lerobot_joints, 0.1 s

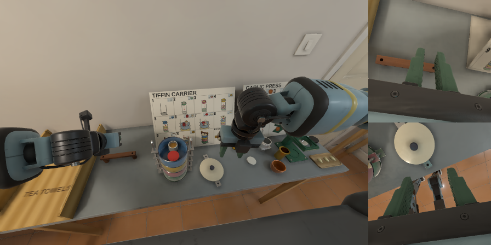R joints 120 52 -97 128 -88 86 87, 385 -204 184, 0 0 -100, -18 -98 0, 52. L joints 114 56 -104 129 -142 72 85, 517 228 172, 68 0 -73, -1 -100 -1, 17. Torso joints 436. Base. Head -7 45. Camera 178 -10 569, 70 -9 -71, -13 -99 0
{"right_j1.pos": 120.1, "right_j2.pos": 51.7, "right_j3.pos": -97.5, "right_j4.pos": 128.4, "right_j5.pos": -88.1, "right_j6.pos": 85.5, "right_j7.pos": 86.7, "right_grip.pos": 47, "left_j1.pos": 114.3, "left_j2.pos": 55.6, "left_j3.pos": -104.2, "left_j4.pos": 129.4, "left_j5.pos": -141.8, "left_j6.pos": 71.7, "left_j7.pos": 85.4, "left_grip.pos": 16, "t1.pos": 435.8, "forward.pos": 0.0, "left.pos": 0.0, "turn_left.pos": 0.0, "pan.pos": -7.3, "tilt.pos": 44.9}

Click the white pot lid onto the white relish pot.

{"right_j1.pos": 118.4, "right_j2.pos": 59.6, "right_j3.pos": -100.3, "right_j4.pos": 127.2, "right_j5.pos": -91.6, "right_j6.pos": 83.5, "right_j7.pos": 79.8, "right_grip.pos": 47, "left_j1.pos": 114.2, "left_j2.pos": 55.6, "left_j3.pos": -104.3, "left_j4.pos": 129.3, "left_j5.pos": -141.8, "left_j6.pos": 71.7, "left_j7.pos": 85.4, "left_grip.pos": 16, "t1.pos": 436.1, "forward.pos": 0.0, "left.pos": -0.1, "turn_left.pos": 0.0, "pan.pos": -7.3, "tilt.pos": 44.9}
